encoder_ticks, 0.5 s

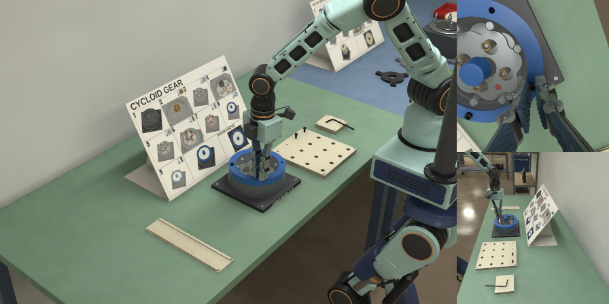R joints -70 32 -30 112 24 42 126, 344 328 83, 0 1 -100, -98 18 1, 9. Torso joints 375. Base. Camera -506 1442 1064, 55 -63 -55, -76 -65 0
1251,2416,1709,3318,2321,2527,3484,9,375,0,0,2048

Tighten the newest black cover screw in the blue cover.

1080,2499,1480,3319,2513,2594,3983,0,375,0,0,2048
